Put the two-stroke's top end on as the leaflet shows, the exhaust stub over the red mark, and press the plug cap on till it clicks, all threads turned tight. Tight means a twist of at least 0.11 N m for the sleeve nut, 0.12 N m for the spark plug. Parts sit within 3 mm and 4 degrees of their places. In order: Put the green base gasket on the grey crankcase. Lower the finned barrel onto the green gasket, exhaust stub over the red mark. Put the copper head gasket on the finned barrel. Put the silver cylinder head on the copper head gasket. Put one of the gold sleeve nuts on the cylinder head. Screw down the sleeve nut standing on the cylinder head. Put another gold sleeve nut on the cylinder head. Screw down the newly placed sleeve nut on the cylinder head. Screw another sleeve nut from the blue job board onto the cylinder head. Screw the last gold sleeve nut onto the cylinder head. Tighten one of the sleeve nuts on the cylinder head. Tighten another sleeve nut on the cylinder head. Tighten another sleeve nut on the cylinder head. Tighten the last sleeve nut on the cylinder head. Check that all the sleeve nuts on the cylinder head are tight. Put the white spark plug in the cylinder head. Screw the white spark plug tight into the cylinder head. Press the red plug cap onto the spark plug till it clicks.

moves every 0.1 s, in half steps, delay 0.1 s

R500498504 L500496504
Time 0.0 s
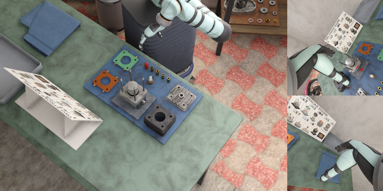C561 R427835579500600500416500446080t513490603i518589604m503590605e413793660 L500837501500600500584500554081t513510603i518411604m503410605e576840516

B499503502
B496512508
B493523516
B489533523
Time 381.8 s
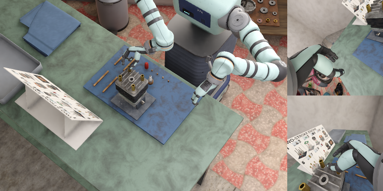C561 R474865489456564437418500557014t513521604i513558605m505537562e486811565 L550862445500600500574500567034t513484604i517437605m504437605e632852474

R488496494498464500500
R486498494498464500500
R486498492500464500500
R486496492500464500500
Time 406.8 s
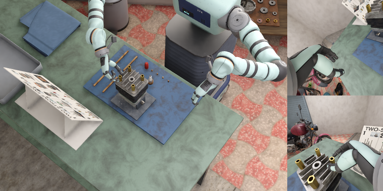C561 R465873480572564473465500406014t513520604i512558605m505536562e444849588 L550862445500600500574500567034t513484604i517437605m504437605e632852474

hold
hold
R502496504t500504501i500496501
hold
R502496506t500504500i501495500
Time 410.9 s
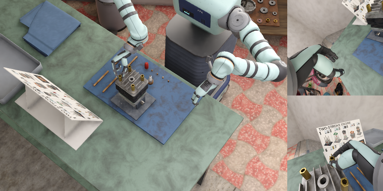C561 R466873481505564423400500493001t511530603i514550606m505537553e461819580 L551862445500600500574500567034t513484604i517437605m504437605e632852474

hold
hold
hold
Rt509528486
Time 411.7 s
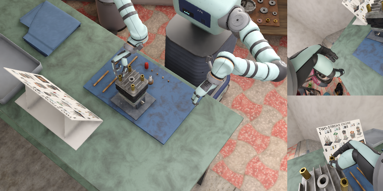C561 R466873481506564424400500493001t512530604i514550606m505537553e461819580 L550862445500600500574500567034t513484604i517437605m504437605e632852474

Rt499499500
Rt500499500i500501500
Rt500498499i500502499
Rt501496499i500504499
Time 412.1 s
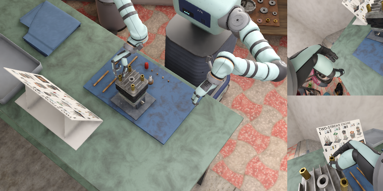C561 R466873481505564424400500493005t511527604i513552607m505537553e461819580 L550862445500600500574500567034t513484604i517437605m504437605e632852474

Rt502492500i500508499m500499504
Ri499506500
Rt501497501i499502500m500500505
Rm500500505
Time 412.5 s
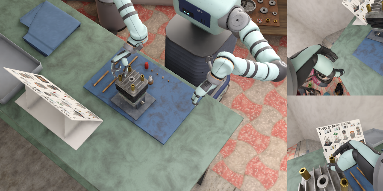C561 R466873481505564424400500493015t512520604i513559606m505537557e461819580 L550862445500600500574500567034t513484604i517437605m504437605e632852474

Rm500500505
Rm500499503
Rm500500502
hold
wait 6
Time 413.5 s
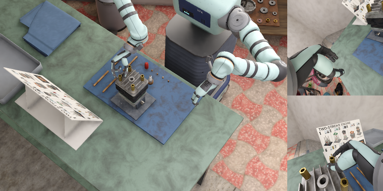C561 R466873481505564424400500493014t512521604i513558606m505536562e461819580 L550862445500600500574500567034t513484604i517437605m504437605e632852474

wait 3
R498496502500496500500
R498496502500490500500
R496498504500480500500
R494498504500472500500
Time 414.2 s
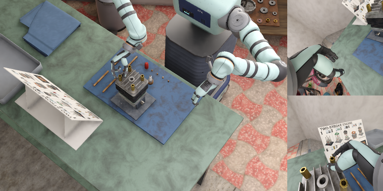C561 R466873481510564424401500487014t512521604i513558606m505536562e460819581 L551862445500600500574500567034t513484604i517437605m504437605e632852474

R494496504498470500500
R496496504498474500500
R498498504500480500500
R500498502500486498500
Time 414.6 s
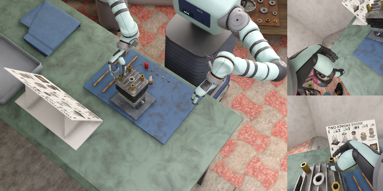C561 R465873481525564427405500467014t512521604i513558606m505536562e454823587 L550862446500600500574500567034t513484604i517437605m504437605e632852474

hold
R500496502500498500500
hold
hold
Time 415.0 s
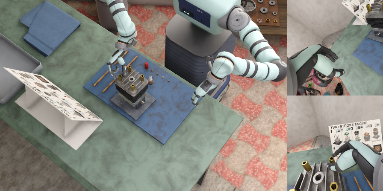C561 R466873481529564429407500463014t512521604i513558606m505536562e453824589 L550862445500600500574500567034t513484604i517437605m504437605e632852474

Rt500501500i500497500
R500498504t500505500i500494500
Ri500494500
Rt500504500i500494500
Rt500504500i501494500
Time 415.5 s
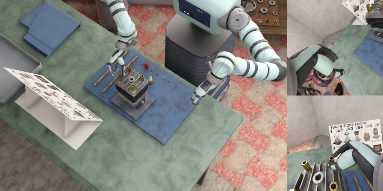C561 R466873481529564429407500463006t513525604i513552606m505536562e453824589 L550862445500600500574500567034t513484604i517437605m504437605e632852474

Rt500504500i501494500
Rt500502500i500498499
Rt501509497i502488496m500500499
Rt502520492i504478490m500500497
Rt504530485i507469482
R502496504m500500497
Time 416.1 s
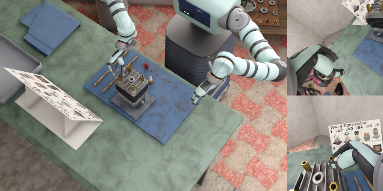C561 R465873481529564429407500463002t513528604i513549606m505536561e453824589 L550862445500600500574500567034t513484604i517437605m504437605e632852474

Ri507469482m500500497
hold
Rm500500497
hold
hold
Rm500500498
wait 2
Rm500501498
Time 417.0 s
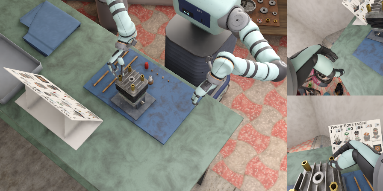C561 R466873481528564429407500463001t513529604i513548606m506537554e453824589 L550862445500600500574500567034t513484604i517437605m504437605e632852474

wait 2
R502496506500512500500
R504496506500526500500
R506496506500530500500
R504496506500530500500
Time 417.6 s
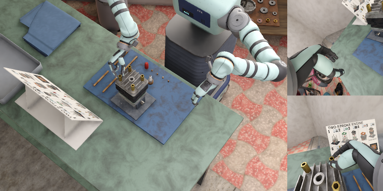C561 R466873481519564426403500475001t512529604i513549606m506538553e456821585 L550862445500600500574500567034t513484604i517437605m504437605e632852474

R504498506500530500500
R504498506500530500500
R502498506500518500500
hold
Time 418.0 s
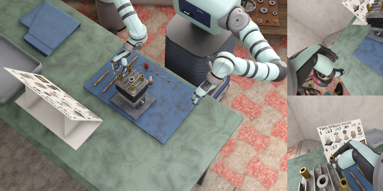C561 R466873481504564423400500495001t510530603i513550606m506538553e461819580 L551862445500600500574500567034t513484604i517437605m504437605e632852474

R498498508500502500500t508526487
hold
R500496504500500500500
hold
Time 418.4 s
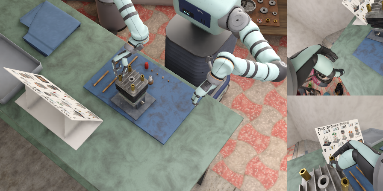C561 R466873481503564423400500496001t510530603i513549606m506538553e461819580 L550862445500600500574500567034t513484604i517437605m504437605e632852474

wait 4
Rt509526487
hold
Rt509526488i507469483
Rt504513496i502484494
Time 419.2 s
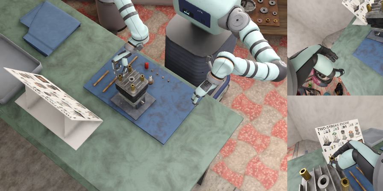C561 R466873481503564424400501496001t511530603i513549606m506538553e461819580 L550862445500600500574500567034t513484604i517437605m504437605e632852474

Rt499500500i501500500
Rt500499500i500501500
Rt500499500i500501500
R500498502t501498499i500501499
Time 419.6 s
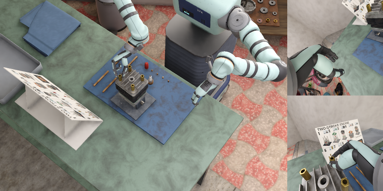C561 R466872481503564423400500496004t510528604i513552606m506538553e461819580 L550862445500600500574500567034t513484604i517437605m504437605e632852474

Rt501497499i500502499
Rt502492500i500508499m500500503
Rt502493501m500500504
Rt502496502i500504500m500498505
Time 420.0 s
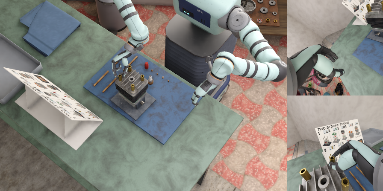C561 R466873481503564424400500496011t511523603i513557605m506538554e461819579 L550862445500600500574500567034t513484604i517437605m504437605e632852474

R500496504t501499501i499500500m500499506
Ri500498500
Rm500500504
Ri500499500
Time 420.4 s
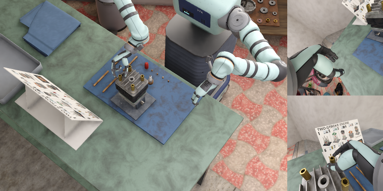C561 R466873481503564423400500496014t512521604i513558605m506536561e461819579 L550862445500600500574500567034t513484604i517437605m504437605e632852474

hold
hold
R500488504
R498474506
R506464506500496500500
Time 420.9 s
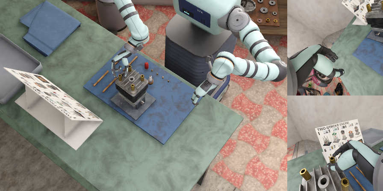C561 R466871481503564423400500496013t512521604i513558605m506536562e461818580 L550862445500600500574500567034t513484604i517437605m504437605e632852474

R520460504500486500500
R534470502500476500500
R542486502498468500500
R544496500498464500500
